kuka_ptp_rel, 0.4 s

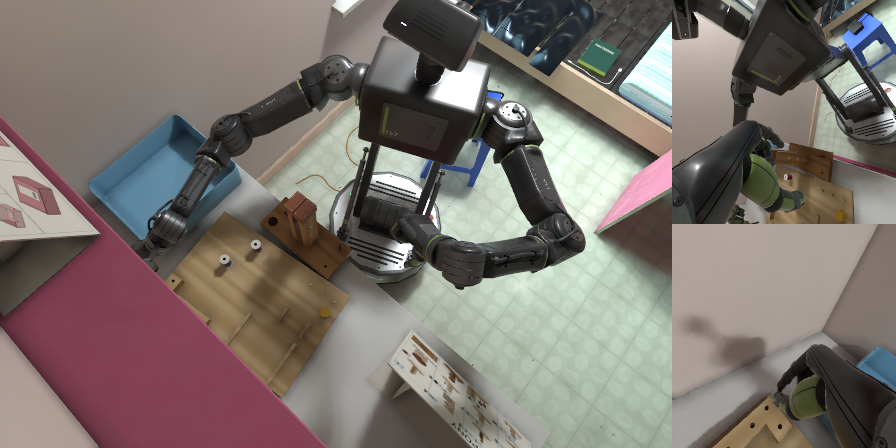R joints 66 49 -50 56 32 -69 90, 659 -551 157, 41 11 -91, 22 -97 -1, 0, tips 15 36 124, 16 55 125, 6 45 63, -10 42 56, -22 42 51. L joints 98 29 -66 82 133 -102 -92, 424 61 380, 16 -30 -94, 90 44 1, 46, tips 15 -5 124, 15 -88 125, 7 -43 74, -10 -40 66, -21 -39 59. Torso joints 406. Base. Camera 750 6 1261, -34 -11 -93, -33 94 1

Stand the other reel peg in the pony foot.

R: PTP_REL {A1 0.02, A2 -0.19, A3 -0.02, A4 -0.45, A5 0.01, A6 0.23, A7 -0.13}
R: GRIP(0.1)
L: PTP_REL {A1 0.01, A2 -0.28, A3 -0.10, A4 -0.41, A5 -0.10, A6 -0.08, A7 -0.12}
L: GRIP(46.0)
SET_base({forward -15.8, left 82.0, turn_left -6.87})
